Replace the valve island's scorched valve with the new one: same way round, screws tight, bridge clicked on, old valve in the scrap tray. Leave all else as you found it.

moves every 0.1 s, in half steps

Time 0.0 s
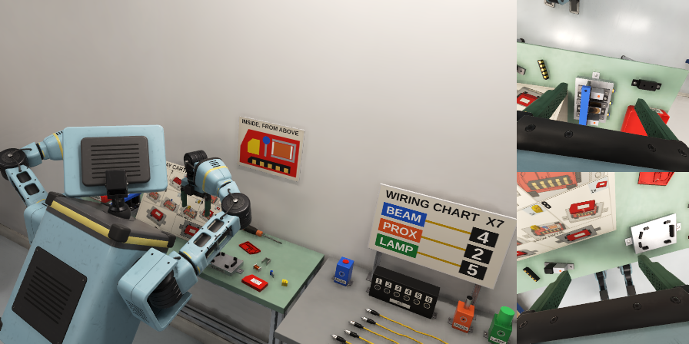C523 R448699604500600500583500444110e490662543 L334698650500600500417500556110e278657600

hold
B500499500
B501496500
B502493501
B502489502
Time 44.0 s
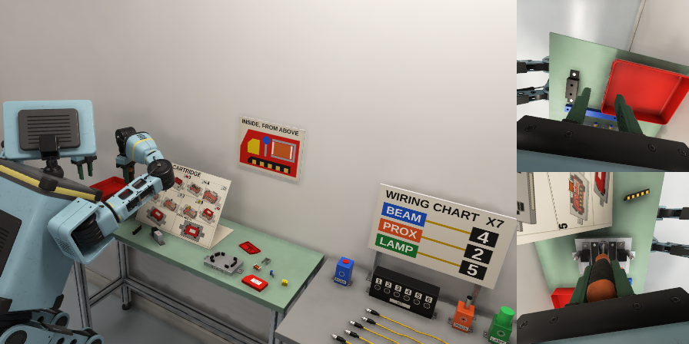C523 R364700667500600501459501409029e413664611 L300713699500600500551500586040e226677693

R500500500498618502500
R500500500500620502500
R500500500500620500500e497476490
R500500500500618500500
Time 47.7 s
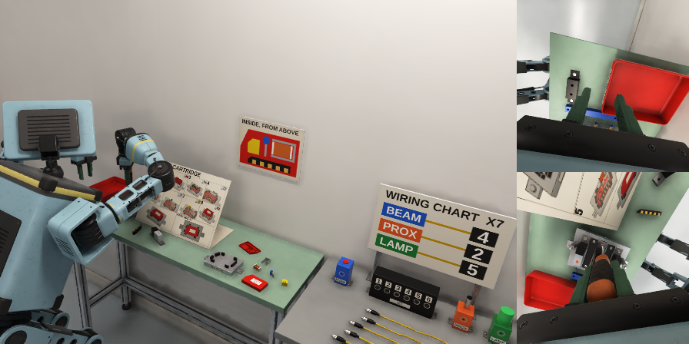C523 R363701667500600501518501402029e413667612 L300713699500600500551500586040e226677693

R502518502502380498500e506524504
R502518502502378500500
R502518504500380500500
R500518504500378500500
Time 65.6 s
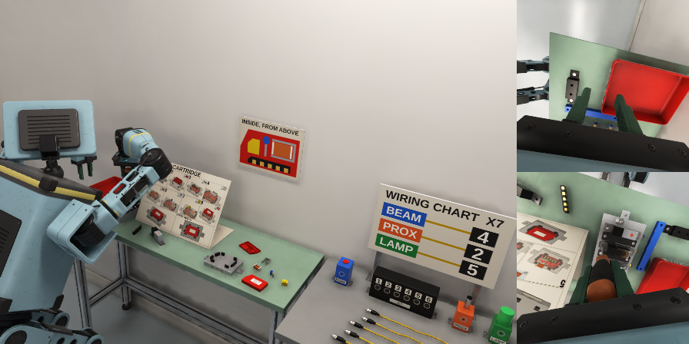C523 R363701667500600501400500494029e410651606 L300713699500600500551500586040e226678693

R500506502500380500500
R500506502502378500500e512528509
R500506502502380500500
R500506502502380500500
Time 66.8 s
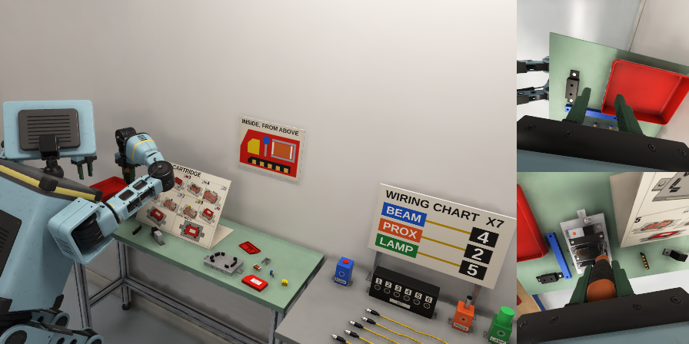C523 R363701667500600501592500462029e413666612 L300713699500600500551500586040e226677693

R498506500500380500500
R500506500500378500500
R500506500500388500500
R500506500500430500500
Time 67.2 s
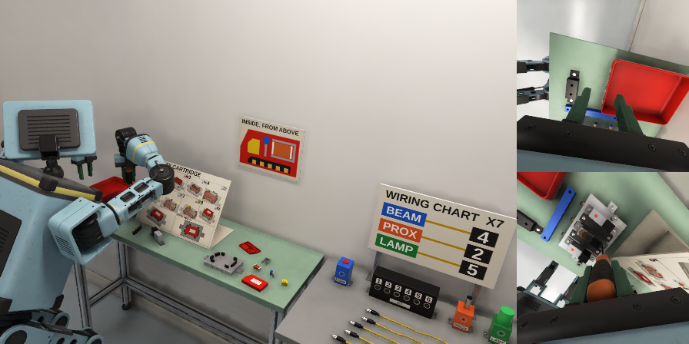C523 R363701667500600501591500542029e413670614 L300713699500600500551500586040e226677693

R500506502500474500500
hold
hold
R500496500e500484494
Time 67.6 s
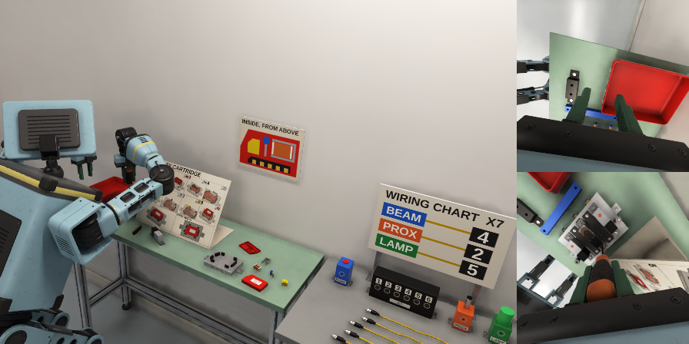C523 R363700668500600501589500546029e413670614 L300713699500600500551500586040e226678693

R500486500500508500500e498474492
R500486500500550500500e498476492
R498492500500594500500e498478492
R500498500500614500500e501480490
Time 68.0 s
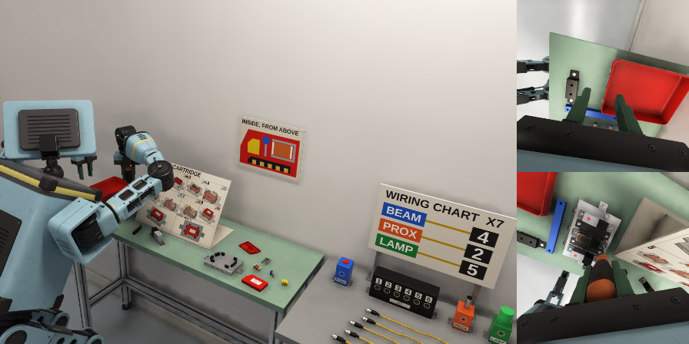C523 R363699668500600501600500502029e412666613 L300713699500600500551500586040e226677693

R500498500500620502500
R500500498500620502500
R500500500500620502500e499476490
R500500500500618500500
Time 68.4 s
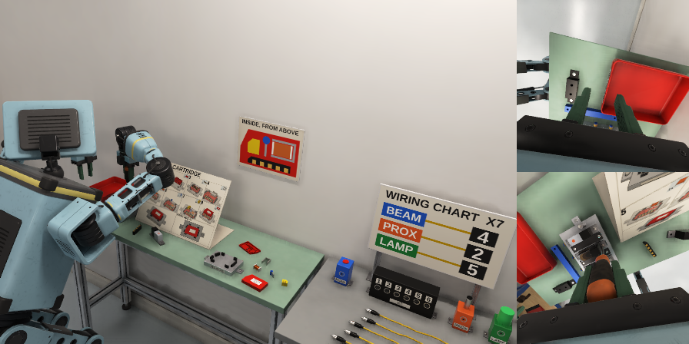C523 R363699668500600501564501423029e412662611 L300713699500600500551500586040e226677693

R498498500500620502500
R498500500500620502500
R500500500500620502500e495474490
R500500500500620500500
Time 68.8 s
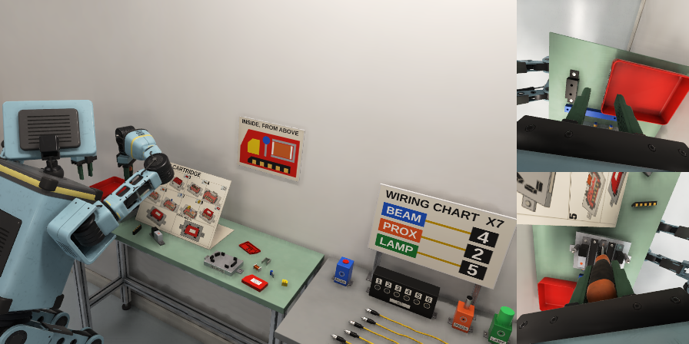C523 R363699667500600501469501405029e411655608 L300713699500600500551500586040e226677693

R500498498500618500500
R500500498500620502500e493472488
R500500500500620502500
R500500500500618502500
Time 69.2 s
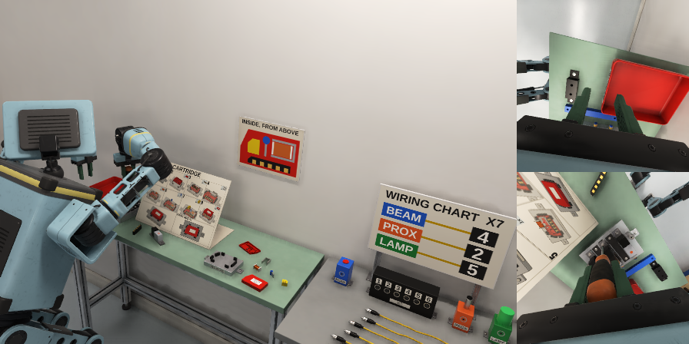C523 R363699667499600501406500465029e409650606 L300713699500600500551500586040e226677693

R500500500500620500500
R500498500500620500500e483466487
R500498498500620502500
R500498498500618502500
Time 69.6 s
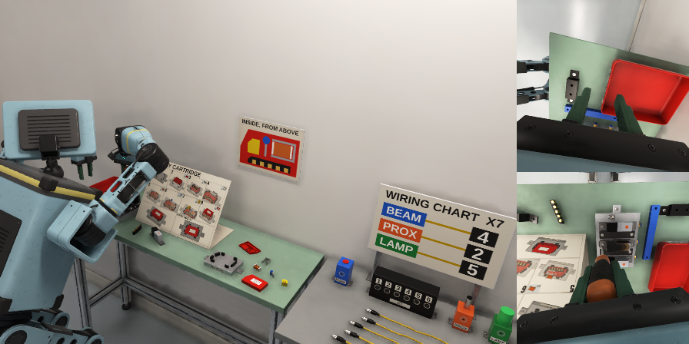C523 R363699667500600501409499542029e407645604 L300713699500600500551500586040e226677693

R500500500500620502500e479468489
R500500500500618500500
R500500500500620500500
R500500500500620502500
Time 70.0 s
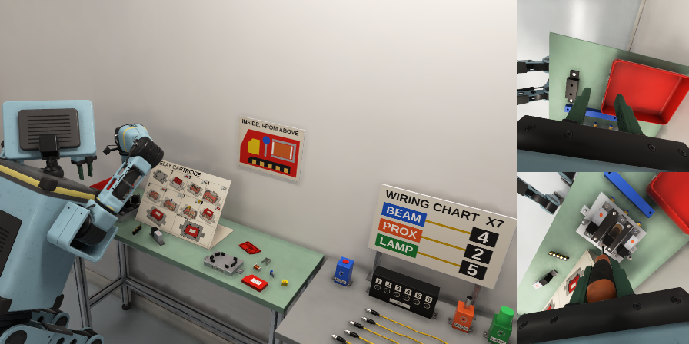C523 R363699667500600501475499597029e402638601 L300713699500600500551500586040e226677693

R500500500500610502500e471470488
R500508500500570500500
R498518500500516500500e510512507
R498514500500454500500e543548521
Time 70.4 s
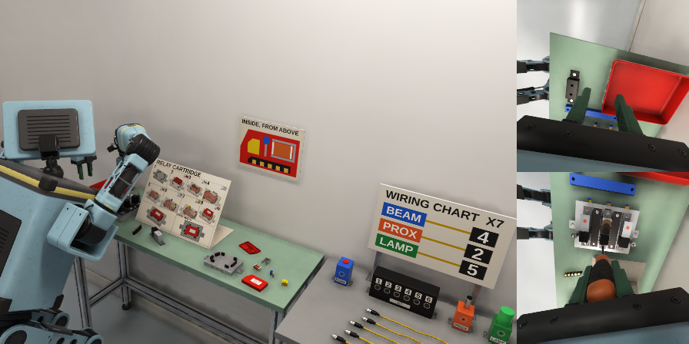C523 R362700667501600501503499600029e402638601 L300713699500600500551500586040e226677693

R502510500498406500500e547556521
R504510500498384502500
R502510500498380500500
R500506500500378498500
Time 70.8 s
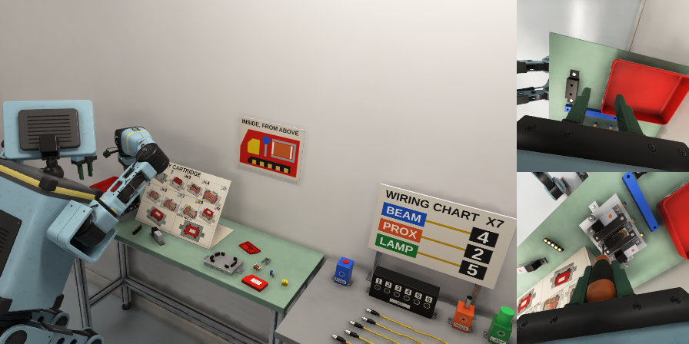C523 R363701667501600501433500574029e407645604 L300713699500600500551500586040e226677693

R502508502500378500500
R502508502500378500500e517532511
R502506502500378500500e514528509
R500506502500378500500
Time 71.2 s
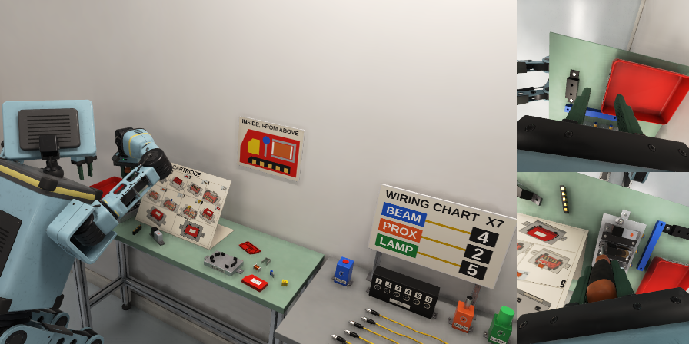C523 R363701667500600501400500494029e410651606 L300713699500600500551500586040e226677693

R500506502500378500500
R500506502500378500500
R502506502500378500500e512528507
R502506502500378500500
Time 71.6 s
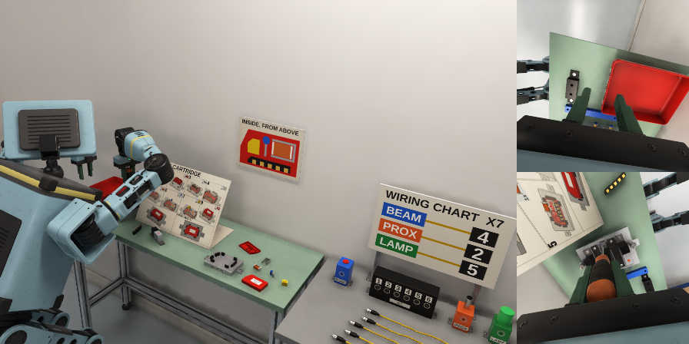C523 R363700667501600501442501418029e412657609 L300713699500600500551500586040e226677693

R500506502502380500500
R500506502500378500500
R500506502500378500500e506522506
R500506502500378502500
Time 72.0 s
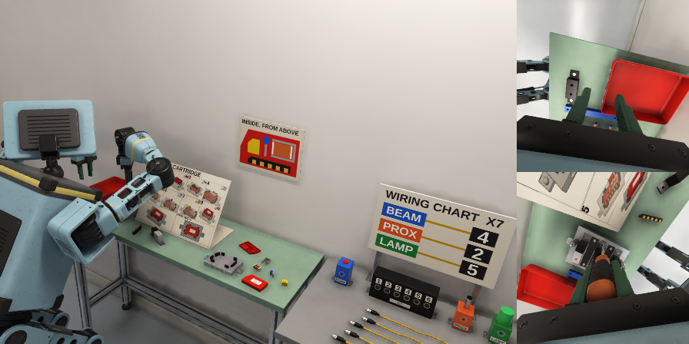C523 R363700667501600501527501404029e412662611 L300713699500600500551500586040e226677693

R500506502500378502500
R500506502500376500500
R500506502500378500500e504522506
R500506502500378500500
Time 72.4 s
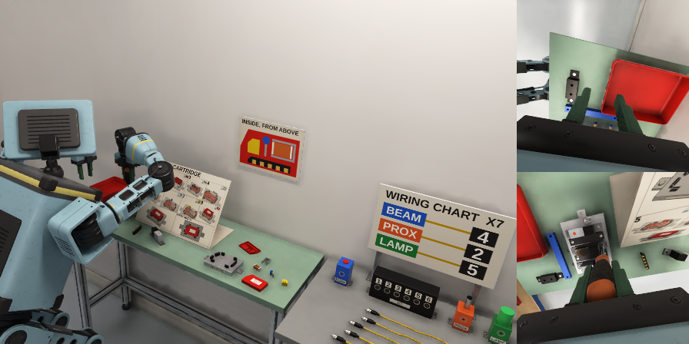C523 R363700667500600501592500462029e413667613 L300713699500600500551500586040e226677693

R500506500500380500500
R500506500500380500500
R500506502500386500500e500516506
R502506502500426500500
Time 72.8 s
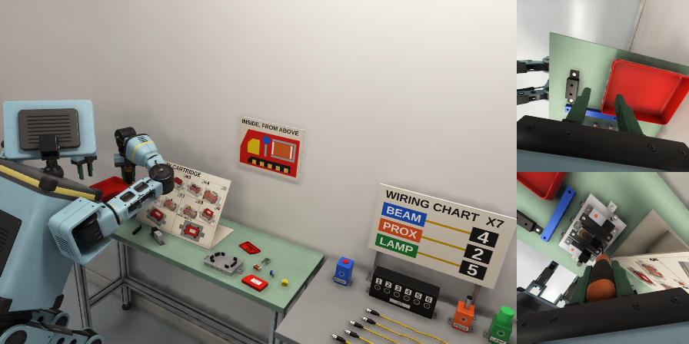C523 R363700667500600501591499542029e413670614 L300713699500600500551500586040e226677693

hold
hold
R500506500500498500500
hold
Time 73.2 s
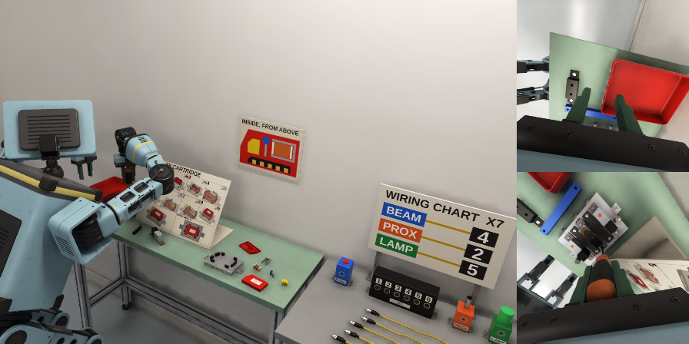C523 R363700667500600501589499547029e413670614 L300713699500600500551500586040e226677693

R500496500e500490496
R502488502500508502500e498484496
R502486500500548502500e500480492
R500494498500594502500e500480492
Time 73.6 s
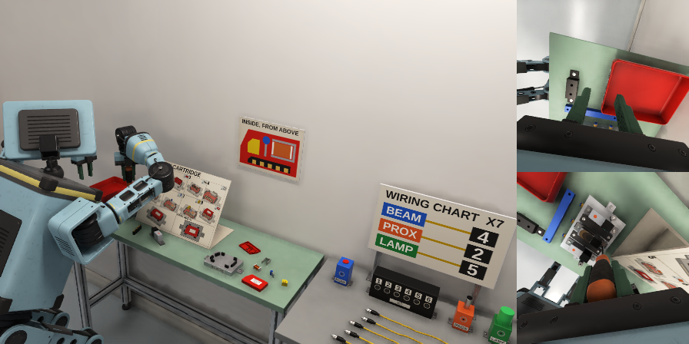C523 R363699667500600501597500523029e413668613 L300713699500600500551500586040e226677693

R500498500500616500500
R500500500500620502500
R500500500500618502500e501478490
R500500500500618502500
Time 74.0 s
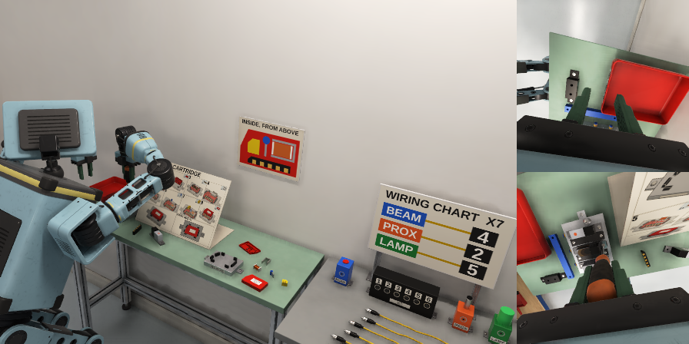C523 R363699667500600501579501439029e413663611 L300713699500600500551500586040e226677693

R500500500500620500500
R500500500500620502500
R498498498500620502500e495472490
R500498500500620502500
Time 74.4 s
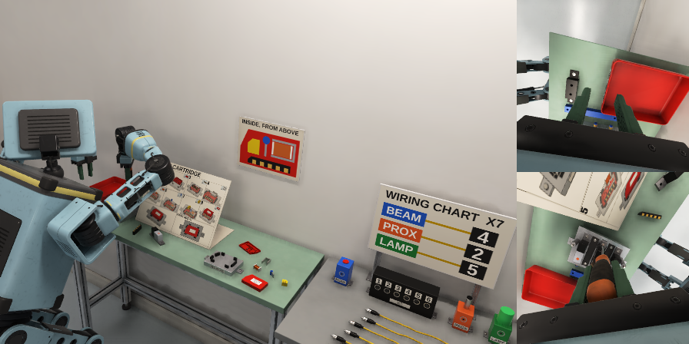C523 R363699667500600501502501400029e412659609 L300713699500600500551500586040e226677693

R500500500500618502500
R500500500500620502500
R500498500500620500500e491470487
R500500498498618500500
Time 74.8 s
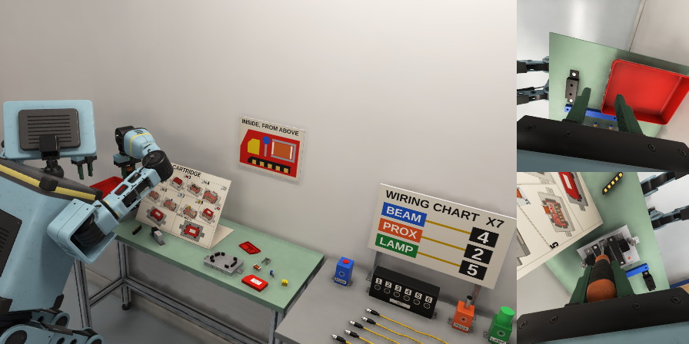C523 R363699667500600501423501436029e411653607 L300713699500600500551500586040e226677693

R500500500500620502500
R500500500500618502500e489470487
R500500500500618502500
R498498500500620500500
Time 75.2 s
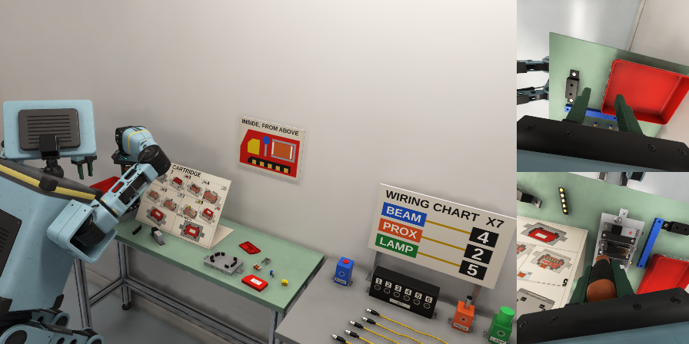C523 R363699667500600501402499520029e408647605 L300713699500600500551500586040e226677693

R498500498500618500500
R500498500500618500500e481466483
R500498500500620502500
R500498500500620502500
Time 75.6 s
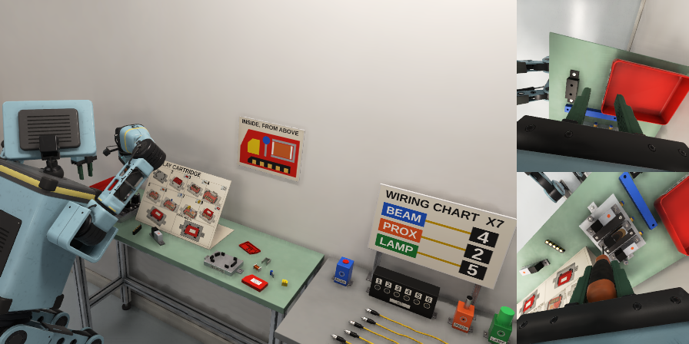C523 R363699667500600501455499589029e404640602 L300713699500600500551500586040e226677693

R500500500500618500500
R500502500500610500500e473468486
R500510500500568500500
R500518500500516500500e510512505
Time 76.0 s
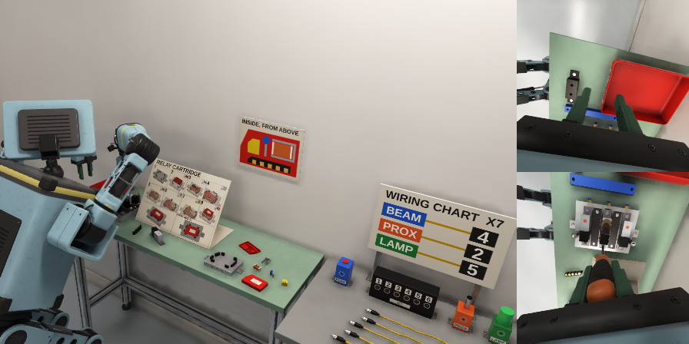C523 R363700667501600501516499599029e399635600 L300713699500600500551500586040e226677693

R502514500500454500500e529534514
R502510500498406500500
R502510500498384500500
R502510500498378500500
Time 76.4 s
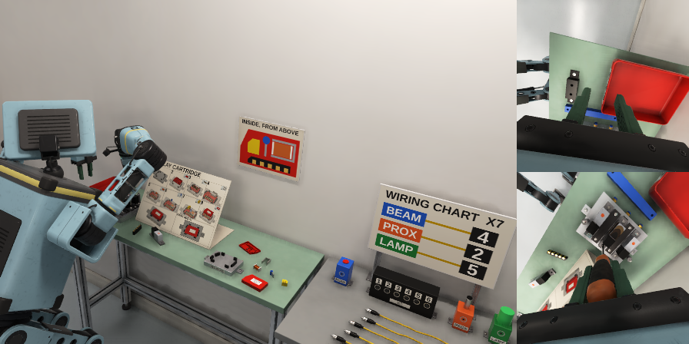C523 R363700667500600501452499587029e405642603 L300713699500600500551500586040e226677693

R502508500500378500500
R502508500500378500500e519532511
R502508502500378500500e515530511
R500508502500380498500e515532513
